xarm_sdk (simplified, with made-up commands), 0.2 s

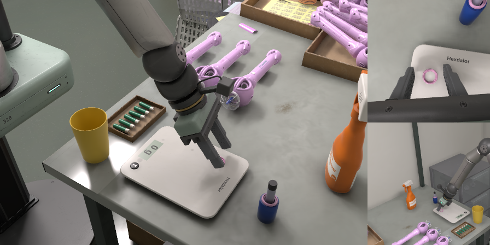R 597 135 47, 49 12 -86, 24 -97 0, 46. Camera 842 -370 611, -42 63 -66, 84 54 -1
arm.set_servo_cartesian([597.1, 134.5, 46.9, 179.8, -30.4, 13.7])
arm.set_gripper_position(355)

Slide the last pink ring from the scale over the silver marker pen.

arm.set_servo_cartesian([597.8, 134.4, 42.4, 179.8, -30.4, 13.7])
